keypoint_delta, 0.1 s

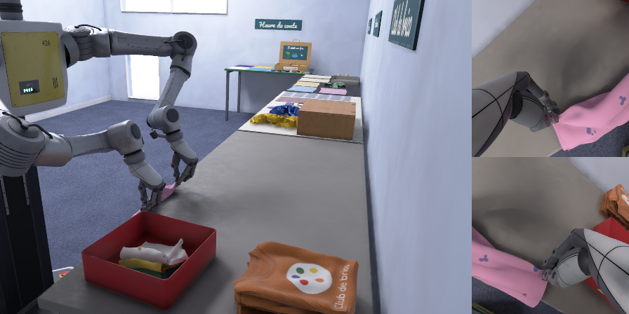R -262 539 1074, -25 97 8, 92 26 -30, 0, tips 17 44 134, 26 54 136, 6 55 135, -12 52 131. L -190 539 1284, -25 97 8, -92 -26 30, 0, tips 18 -45 134, 26 -55 136, 4 -52 134, -11 -51 131. Base. Camera 586, 1 33 94, 100 -3 0

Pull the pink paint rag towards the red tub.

R516504493497498502506500499t504532485i493479491m499491495r500500500 L516504494501499500501499500t504469485i493520491m501508495r500500500
